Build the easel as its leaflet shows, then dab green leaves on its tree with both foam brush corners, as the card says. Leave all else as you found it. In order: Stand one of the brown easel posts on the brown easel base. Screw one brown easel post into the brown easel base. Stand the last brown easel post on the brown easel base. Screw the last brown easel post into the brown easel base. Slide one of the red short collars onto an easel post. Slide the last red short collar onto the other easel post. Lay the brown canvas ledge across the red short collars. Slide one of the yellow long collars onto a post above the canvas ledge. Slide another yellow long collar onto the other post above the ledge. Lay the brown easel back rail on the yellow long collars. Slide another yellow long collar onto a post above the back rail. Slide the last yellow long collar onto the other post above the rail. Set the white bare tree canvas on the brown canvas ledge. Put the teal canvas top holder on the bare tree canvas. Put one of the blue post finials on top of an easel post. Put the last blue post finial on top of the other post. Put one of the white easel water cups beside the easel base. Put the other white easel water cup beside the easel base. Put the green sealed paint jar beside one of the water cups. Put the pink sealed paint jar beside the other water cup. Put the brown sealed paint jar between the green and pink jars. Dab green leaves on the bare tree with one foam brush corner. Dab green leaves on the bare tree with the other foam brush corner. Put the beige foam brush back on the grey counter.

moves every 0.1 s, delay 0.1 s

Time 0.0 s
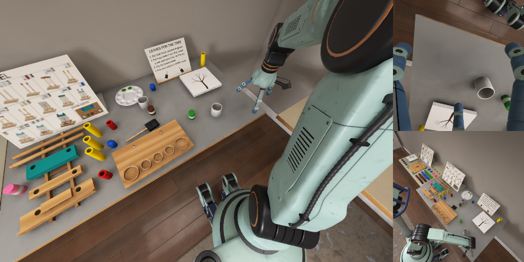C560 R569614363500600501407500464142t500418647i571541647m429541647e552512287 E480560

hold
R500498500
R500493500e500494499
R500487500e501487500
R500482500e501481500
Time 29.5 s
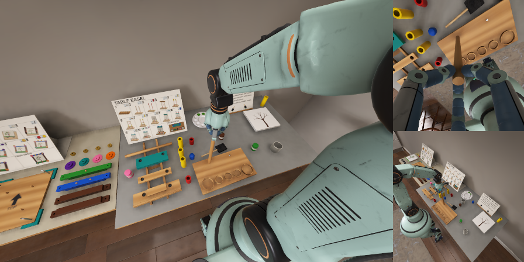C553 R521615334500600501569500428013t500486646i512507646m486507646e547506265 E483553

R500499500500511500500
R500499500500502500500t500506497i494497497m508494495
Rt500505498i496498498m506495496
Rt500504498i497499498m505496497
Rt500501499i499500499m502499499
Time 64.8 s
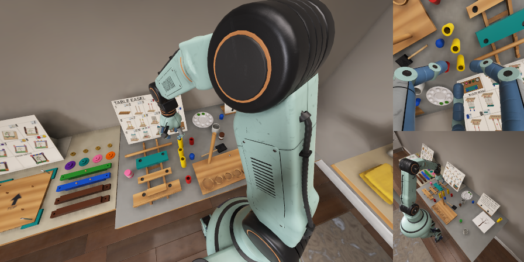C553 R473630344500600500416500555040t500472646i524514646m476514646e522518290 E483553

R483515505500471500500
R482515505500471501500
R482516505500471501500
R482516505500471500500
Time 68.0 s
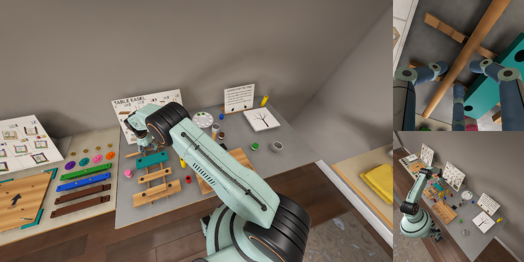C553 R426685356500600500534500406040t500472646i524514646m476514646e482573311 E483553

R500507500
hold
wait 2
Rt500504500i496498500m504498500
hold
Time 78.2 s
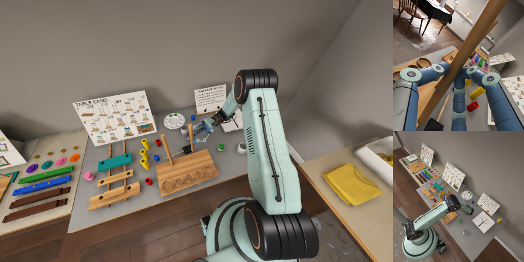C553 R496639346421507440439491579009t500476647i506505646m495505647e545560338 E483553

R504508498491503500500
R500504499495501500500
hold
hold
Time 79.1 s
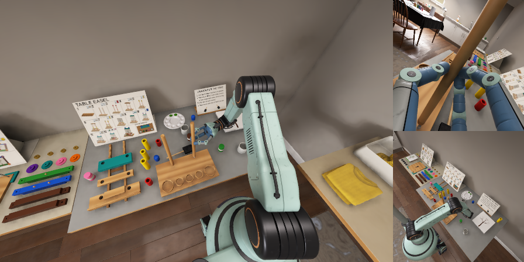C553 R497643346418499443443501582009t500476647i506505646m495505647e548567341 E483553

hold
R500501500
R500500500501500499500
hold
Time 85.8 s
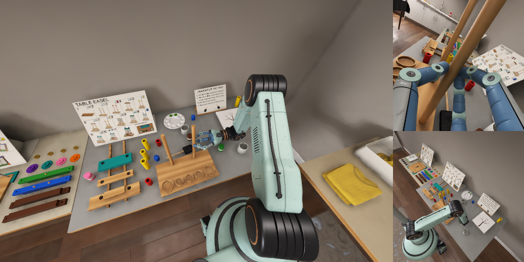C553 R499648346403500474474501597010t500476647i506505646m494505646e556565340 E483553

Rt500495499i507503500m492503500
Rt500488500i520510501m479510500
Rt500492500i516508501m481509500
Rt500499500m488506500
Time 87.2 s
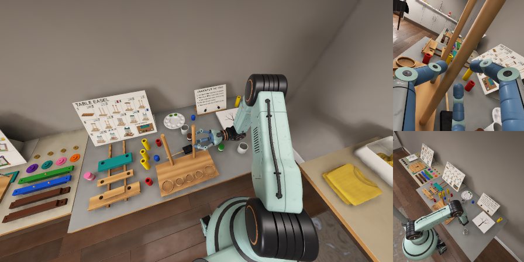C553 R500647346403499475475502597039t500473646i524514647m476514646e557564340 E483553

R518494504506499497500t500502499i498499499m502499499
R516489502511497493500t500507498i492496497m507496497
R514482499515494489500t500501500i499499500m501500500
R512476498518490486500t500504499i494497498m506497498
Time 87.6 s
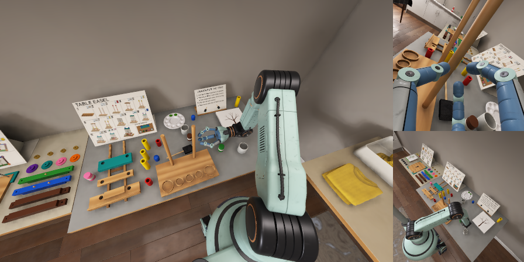C553 R508644348404507473473495596028t500477645i519511645m481511645e562558337 E483553

R509472497521488486500t500497501i504502502m497502502
R505471497522487487500t500497501
R503472497522485487500i505503502
R501472498522484488500m498501501
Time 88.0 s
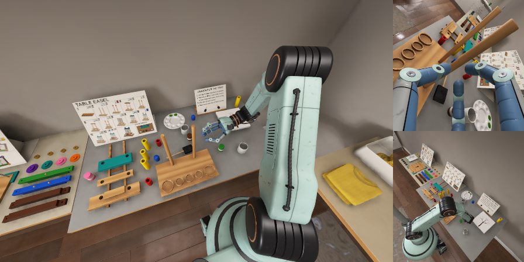C553 R513634347413535465455474585028t500477646i519511646m481511645e559538324 E483553

R500473498521483489500
R498475498520483490500
R497475499520482490500
R495476498520482490500
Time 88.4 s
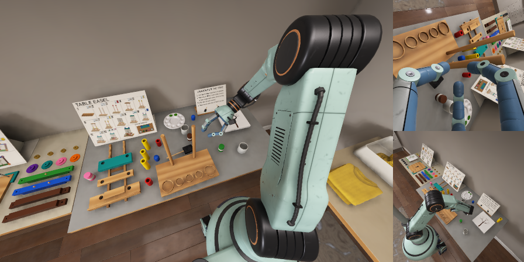C553 R513623345431562462430459559031t500476646i521512646m480512646e552523308 E483553

R492477498519481490500
R490477498518481490500
R489477499518481489500
R487478499518480489500
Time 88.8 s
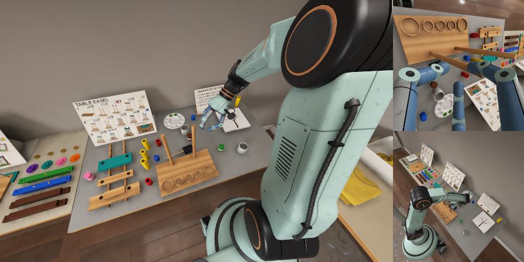C553 R511613345453581466412459524032t500476646i521512646m479512646e546514293 E483553

R484479498518480488500
R482482498518481487500
R480486497518483487500
R481495497516485487500
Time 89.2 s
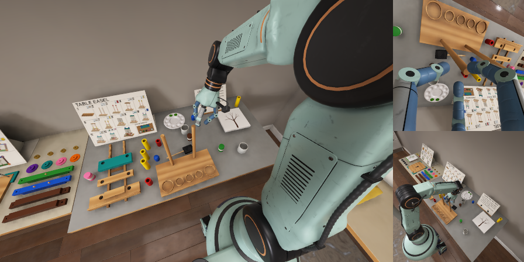C553 R505604344477596481404475486032t500476646i521512646m479512646e542510280 E483553

R484503496513487488500
R489507498509490491500
R494507499505493494500
R498505500
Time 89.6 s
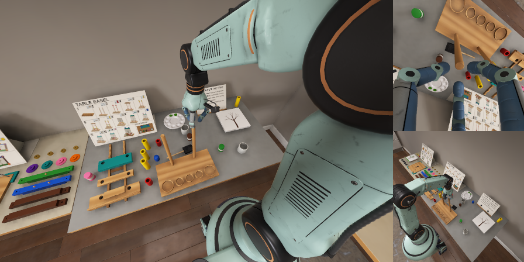C553 R498604343497600498407496464032t500476646i521512646m479512646e540508275 E483553

R500502500500499499500
hold
hold
R501509498
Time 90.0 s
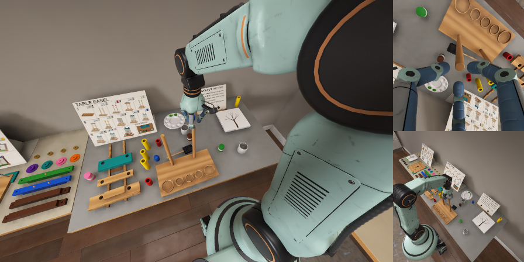C553 R498605343500600500408500461032t500476646i521512646m479512646e539509275 E483553

R502518496500501500500
R501520497
R500518499
R500511500
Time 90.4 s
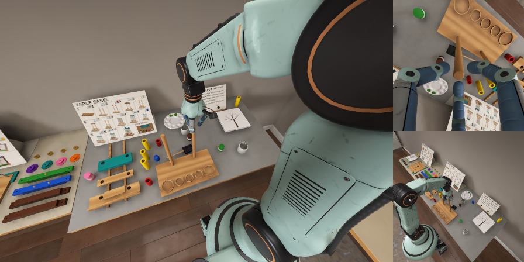C553 R498610342500600500408500462032t500476646i521512646m479512646e538509277 E483553

hold
hold
hold
Rt500511500i490494500m510494500
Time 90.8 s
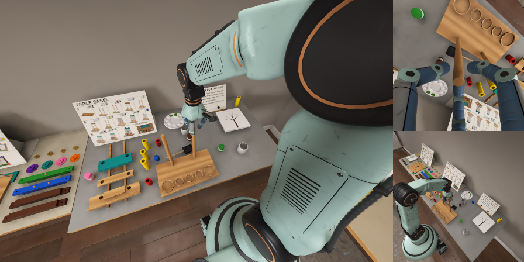C553 R499614342500600500408500462032t500476646i521512646m479512646e538509278 E483553

hold
Rt500511500i490494500m510494500
Rt500500499i498499498m503498498
Rt500501498i496498496m507496495
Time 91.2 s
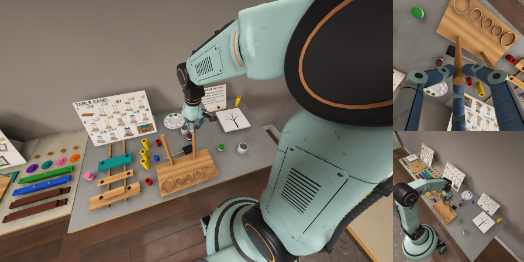C553 R498614342500600500408500462014t500486647i513507647m485509648e538509277 E483553

Rt500504496i493496494m510494493
hold
hold
hold
R501499500500524500500i494497497
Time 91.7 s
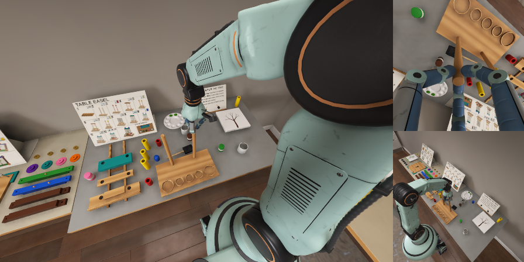C553 R498614342500600500408500462013t500486645i512506645m486508646e538509278 E483553

R500499500500548499500
R500499499500556499500
R500499499501558500500m508494495
R500499500501557500500
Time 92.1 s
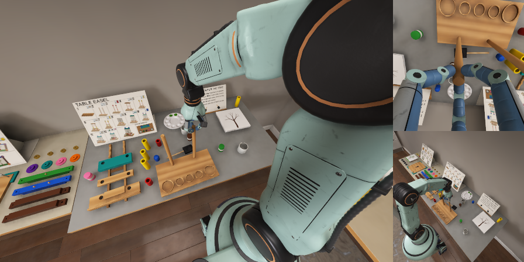C553 R498614342500600500402500518013t500486645i512506645m486509646e538510278 E483553

R500499500500557500500m508493495
R500499500500557500500i493498496
R501499500500557499500m507493495
R501499500500557499500i492498496
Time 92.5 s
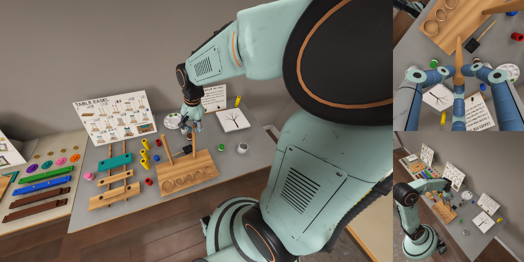C553 R498614342500600500450500587013t500486645i513506645m487509646e538510278 E483553

R500500500501558500500
R501500500501557500500
R501499500500557500500i491499496
R501499501500557500500m506494496
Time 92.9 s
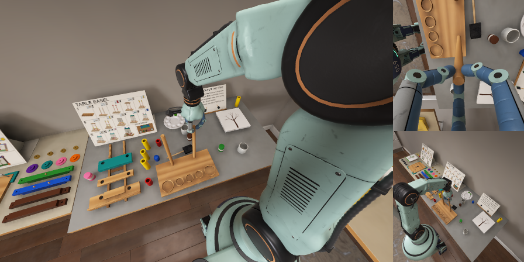C553 R498615342500600500534500594013t500486645i513506645m487508645e538510278 E483553

R501500500500557499500
R501500500501558499500
R501499500501557500500
R502499500500556500500i492498497
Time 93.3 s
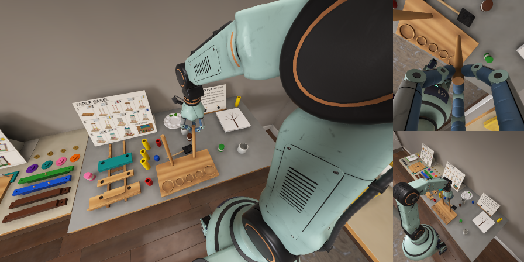C553 R498615343500600500594500534013t500485645i512507644m486507645e537510278 E483553

R502500500500556500500
R501500499501557499500
R501500499500553499500
R501500500500532500500i494498497m507497497
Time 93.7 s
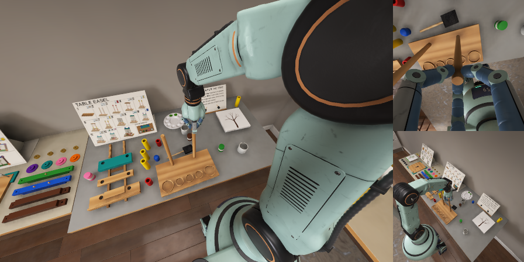C553 R498615343500600500586500450013t500485645i511507644m486507645e538510278 E483553

R501500500500511500500
Rt500504498i496498498m506498497
Rt500505498m507497497
Rt500504498m506498497
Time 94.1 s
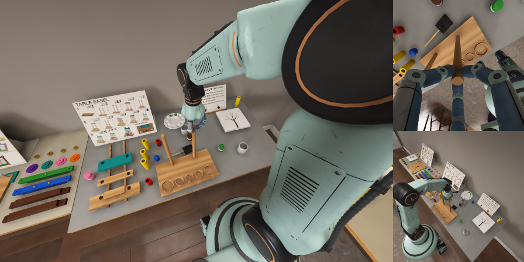C553 R498615343500600500568500427013t500485645i511506644m486507646e538510278 E483553

Rt500501499i498499499m502499499
Rt500499500i501501500m499501500
Rt500497500i503502500m497502500
R500500500t500496500i503502500m497502500
Ri503502500
Ri503502500m498501500
Rt500498501i504502502m498502501
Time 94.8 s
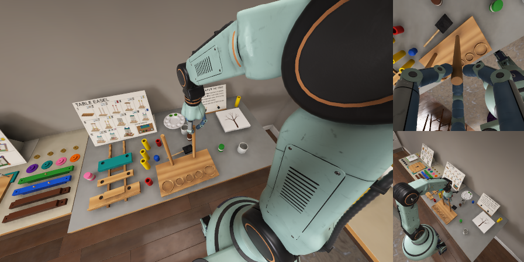C553 R498615343500600500569500427021t500480645i514508644m483509646e538510278 E483553

R500500500500496500500t500498501i504502502
R500500500500477500500t500498501m499502501
R499500500500457500500i502501501
R499500500500447500500m499501500
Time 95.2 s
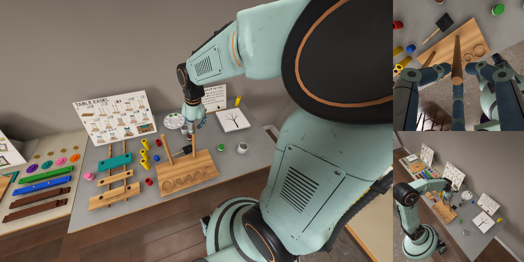C553 R498615343500600500579500439027t500478646i518510646m481510647e538510278 E483553

R499500500499445500500i501501500
R500500500499446501500
R500500500500446501500
R500500500500445500500
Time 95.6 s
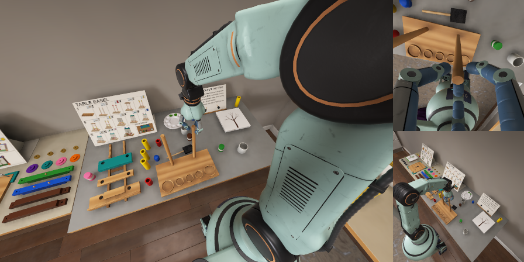C553 R498615343500600500599500516029t500478646i520511646m480511647e537510278 E483553

R499500500499446500500
R499500500499445501500
R500500500500445501500
R501500500500445500500
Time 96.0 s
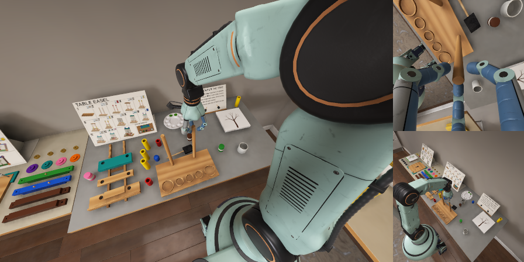C553 R498615343500600500555500584029t500478646i520512646m480511647e537510278 E483553

R500500499499445500500
R500500500499445500500
R500500500500445500500
R500500500500446501500
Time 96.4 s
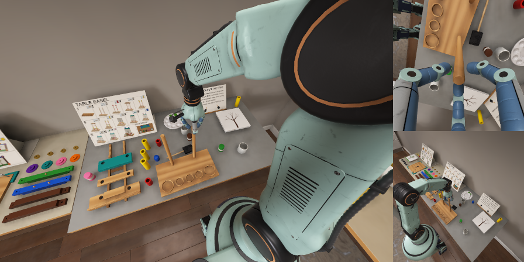C553 R498615343500600500484500599029t500478646i520512646m480511647e537510278 E483553

R500500500499445501500
R500500500499445500500
R500500500500445500500
R500500500500445500500
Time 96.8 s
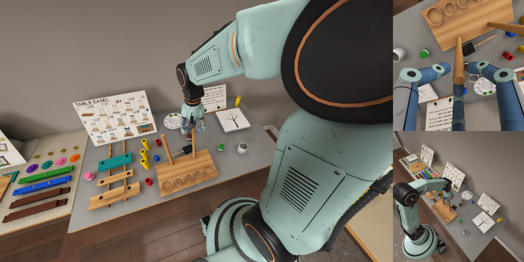C553 R498615343500600500411500546029t500478646i520512646m480511647e537510278 E483553

R500500500500445500500
R500500500500445500500
R500500500499446500500
R500500500499445500500
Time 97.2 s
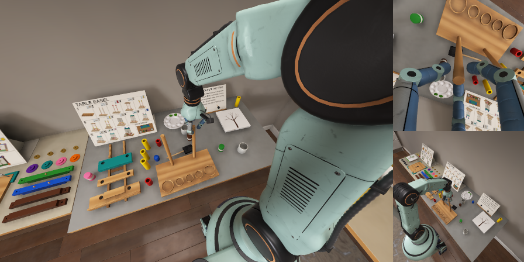C553 R498615343500600500407500464029t500478646i520512646m480511647e537510278 E483553

R500500500500446501500
R500500500500446501500
R500500500500449500500
R500500500500469500500
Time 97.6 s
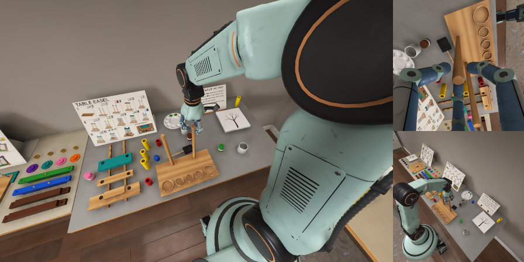C553 R498615343500600500464500407029t500478646i520512646m480511647e537510278 E483553

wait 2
R500500500500500500500
hold
Rt500505500i495497500m505497500
Rt500511500i490494500m510494500
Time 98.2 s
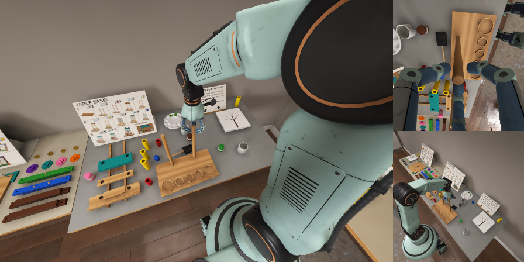C553 R498614343500600500491500400029t500478646i520512646m480511647e537510278 E483553

Rt500511500i490494500m510494500
Rt500503499i496497498m505497498
Rt500504497i494496495m507496495
Rt500507495i491495493m510494493
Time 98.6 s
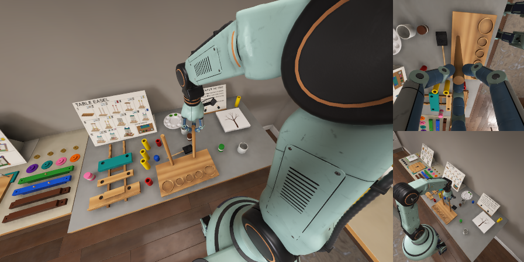C553 R498614343500600500491500400014t500485647i513508647m486508648e537510278 E483553

R500500500500504500500i491495495
R501499500500523500500m509495495
R501499500500544500500
R501499500500553499500
